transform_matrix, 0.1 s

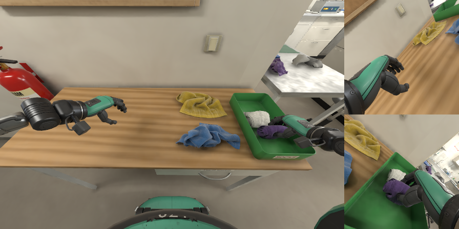R 405 -447 888, 28 -1 -96, 96 0 28, 15, tips 14 33 124, 22 63 125, 4 64 125, -13 60 122, -27 60 109. L 438 222 951, 25 -15 -96, -83 48 -29, 44, tips 15 -18 124, 21 -77 125, 4 -76 125, -12 -77 121, -27 -78 109. Base. Head 0 43. Camera 126 0 1316, 66 0 -75, 0 -100 0
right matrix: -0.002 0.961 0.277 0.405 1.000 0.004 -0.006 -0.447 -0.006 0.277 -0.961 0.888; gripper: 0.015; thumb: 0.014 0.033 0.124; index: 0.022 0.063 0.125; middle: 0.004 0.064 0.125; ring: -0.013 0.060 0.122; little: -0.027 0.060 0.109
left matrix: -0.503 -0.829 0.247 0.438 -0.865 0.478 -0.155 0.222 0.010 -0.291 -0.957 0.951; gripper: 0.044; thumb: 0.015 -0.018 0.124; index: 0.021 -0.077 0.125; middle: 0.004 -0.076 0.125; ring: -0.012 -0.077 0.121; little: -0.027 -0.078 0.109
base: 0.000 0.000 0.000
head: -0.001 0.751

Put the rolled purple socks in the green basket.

right matrix: -0.002 0.974 0.227 0.395 1.000 0.004 -0.006 -0.447 -0.006 0.227 -0.974 0.879; gripper: 0.001; thumb: 0.016 0.041 0.121; index: 0.021 0.059 0.124; middle: 0.004 0.062 0.124; ring: -0.013 0.059 0.121
left thumb: 0.015 -0.017 0.125
